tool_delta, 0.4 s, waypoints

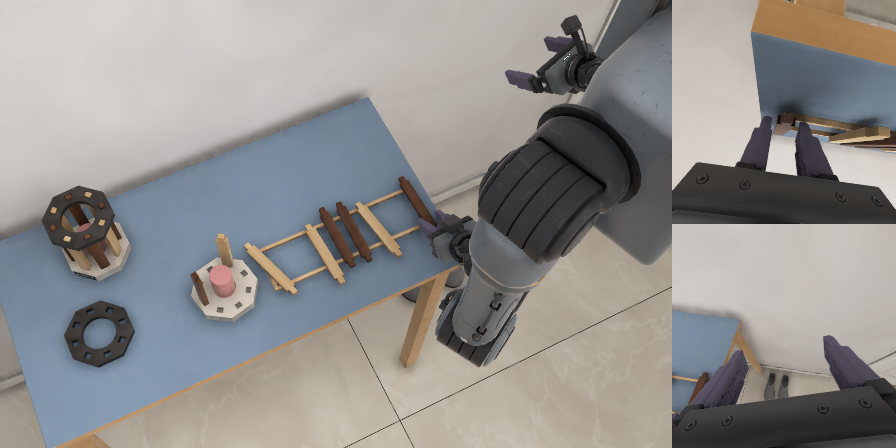R 396 1206 950, -44 62 65, 75 -15 65, 94. L 226 1464 734, -37 61 70, -88 0 -47, 32. Base. Camera 1493, 2 90 45, 100 -2 0

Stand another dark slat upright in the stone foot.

R500500500 L502501502500500500468 B500500500
